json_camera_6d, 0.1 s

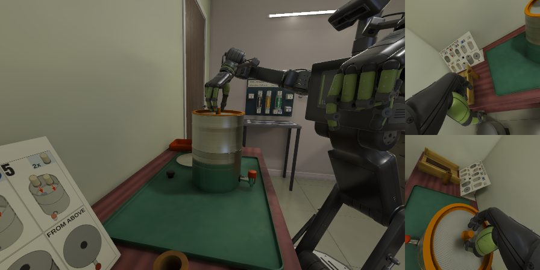R 58 -102 680, -6 97 23, -69 13 -72, 30, tips 15 24 124, 24 69 125, 6 69 125, -10 41 65, -21 39 59. L 249 -21 293, -1 97 23, 99 -1 11, 40, tips 15 -9 124, 14 -85 126, 6 -43 74, -10 -40 66, -21 -39 60. Base. Camera 359, 1 -97 -23
{"right": {"position": [0.058, -0.102, 0.680], "rotation": [0.725, 0.200, -0.659, -0.687, 0.130, -0.715], "gripper": 0.030, "thumb": [0.015, 0.024, 0.124], "index": [0.024, 0.069, 0.125], "middle": [0.006, 0.069, 0.125], "ring": [-0.010, 0.041, 0.065], "little": [-0.021, 0.039, 0.059]}, "left": {"position": [0.249, -0.021, 0.293], "rotation": [-0.110, -0.230, 0.967, 0.994, -0.014, 0.109], "gripper": 0.040, "thumb": [0.015, -0.009, 0.124], "index": [0.014, -0.085, 0.126], "middle": [0.006, -0.043, 0.074], "ring": [-0.010, -0.040, 0.066], "little": [-0.021, -0.039, 0.060]}, "base": [0.000, 0.000, 0.000]}

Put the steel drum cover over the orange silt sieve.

{"right": {"position": [0.058, -0.103, 0.680], "rotation": [0.725, 0.200, -0.659, -0.687, 0.130, -0.715], "gripper": 0.030, "thumb": [0.016, 0.024, 0.124], "index": [0.024, 0.069, 0.125], "middle": [0.006, 0.069, 0.125], "ring": [-0.010, 0.040, 0.066], "little": [-0.021, 0.040, 0.059]}, "left": {"position": [0.249, -0.021, 0.293], "rotation": [-0.110, -0.230, 0.967, 0.994, -0.014, 0.109], "gripper": 0.040, "thumb": [0.016, -0.009, 0.124], "index": [0.014, -0.085, 0.126], "middle": [0.006, -0.043, 0.074], "ring": [-0.010, -0.040, 0.066], "little": [-0.021, -0.039, 0.059]}, "base": [0.000, 0.000, 0.000]}
